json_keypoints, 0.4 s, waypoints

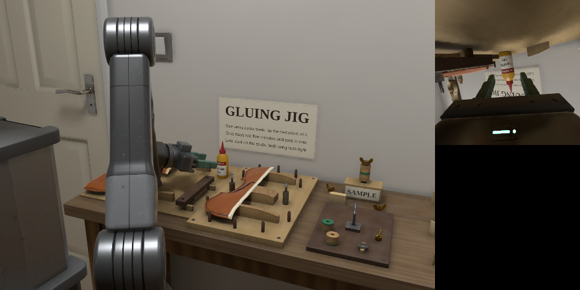R 586 165 66, 85 -43 -30, 47 88 8, 56. Base. Camera -416 -460 507, 82 48 -31, 50 -86 -1
{"arm": {"points": [483.9, 216.2, 103.0, 568.1, 131.5, 63.5, 603.8, 198.2, 69.4]}, "base": [0.0, 0.0, 0.000]}

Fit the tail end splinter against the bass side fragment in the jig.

{"arm": {"points": [501.6, 264.8, 144.0, 554.0, 182.1, 66.5, 606.1, 214.2, 98.0]}}
